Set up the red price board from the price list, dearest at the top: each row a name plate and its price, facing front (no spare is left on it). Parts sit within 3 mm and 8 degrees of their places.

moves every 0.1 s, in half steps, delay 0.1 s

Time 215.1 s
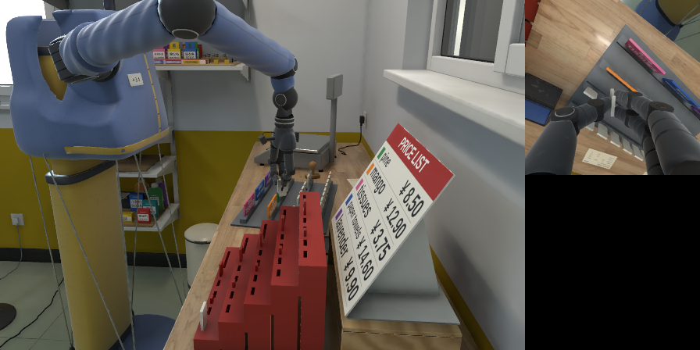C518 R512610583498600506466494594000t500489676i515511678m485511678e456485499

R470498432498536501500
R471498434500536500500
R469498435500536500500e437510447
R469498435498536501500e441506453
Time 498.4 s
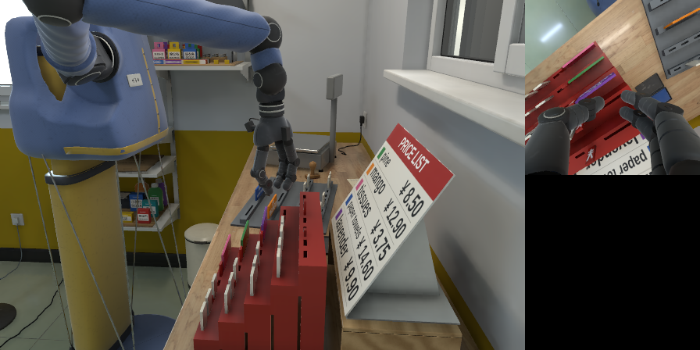C518 R505589512505600505567493574026t500475676i515523678m485523678e403479466

R500510548502462499500
R501510546500462500500
R501512546500462500500
R501512546500462500500
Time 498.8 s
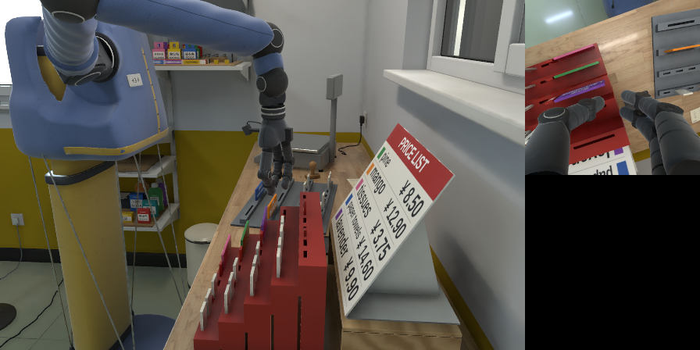C518 R505592522503600506543493590026t500475676i515523678m485523678e409477468

R500514544500462500500
R501514546500464500500e529498513
R501512546502464499500e528494516
R501510546502462499500e527498514
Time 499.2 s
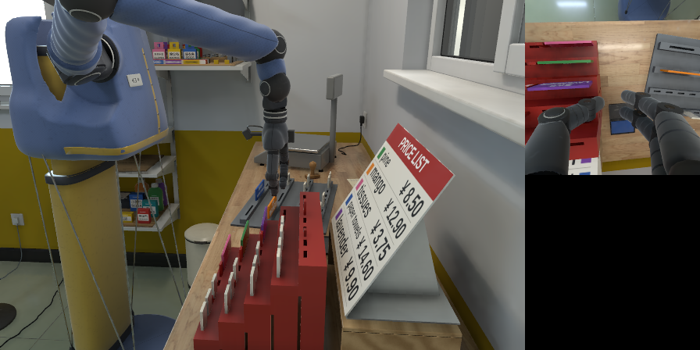C518 R506596531501600507516493598026t500475676i515523678m485523678e416477472

R498510545500462500500
R498512545500462500500
R499512547500462500500
R498512545500462500500
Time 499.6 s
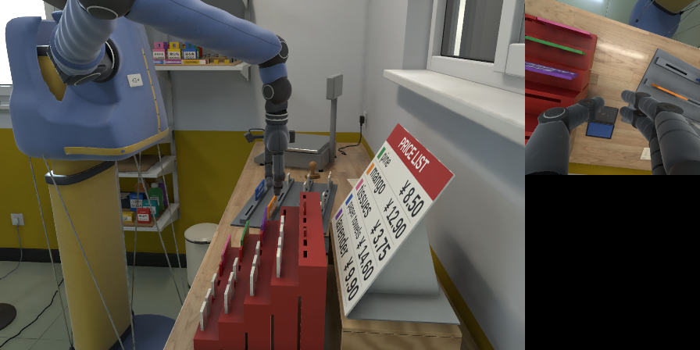C518 R506599540499600507487493599026t500475676i515523678m485523678e423476476

R499510547500462500500e533498520
R498510548500464500500e530494520
R498512548500464500500e534498522
R498512548500462500500e534502522
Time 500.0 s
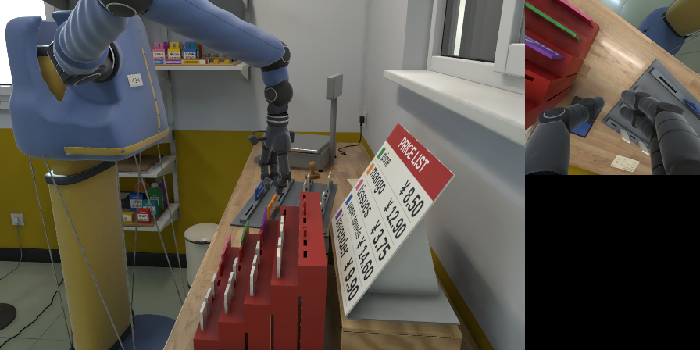C518 R506602550497600506460493591026t500475676i515523678m485523678e430474481

R498512548502462499500e532500523
R496512549502462499500
R497512550500462500500
R498512552500462500500
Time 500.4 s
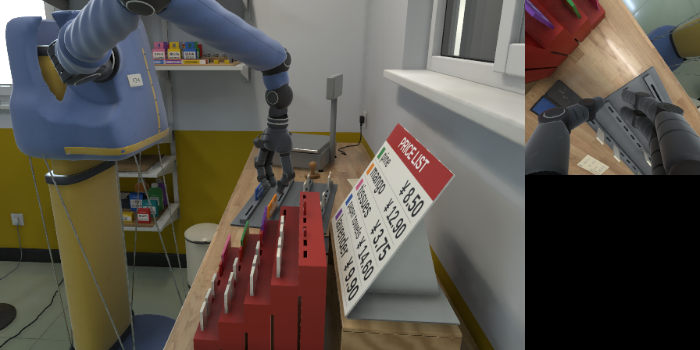C518 R506606560495600506436493576026t500475676i515523678m485523678e438474486

R498512552500462500500
R496514553500464500500
R495516556500464500500e539500535
R497518559502462499500e542502540
